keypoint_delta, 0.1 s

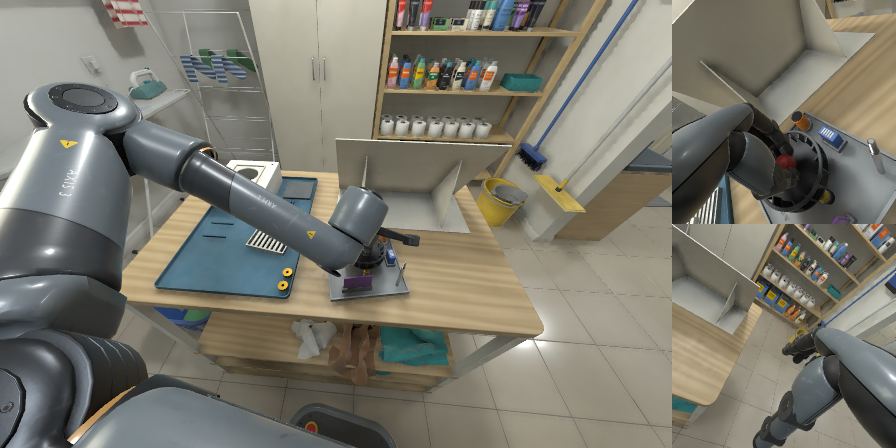R 488 140 133, 0 100 1, 25 -1 97, 96, tips 17 -13 122, 29 106 123, 6 107 125, -18 107 121. L 76 427 349, 0 100 0, -24 0 -97, 16, tips 18 -29 123, 25 -61 123, 6 -63 124, -13 -41 58. Base. Head 15 45. Camera 511, 0 71 70, 100 0 0

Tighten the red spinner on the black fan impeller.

R500500500500500500500501500t500500500i500500500m500500500r500500500 L499499499497500519508500481t500482494i499507498m500510495r500499499 B500500500
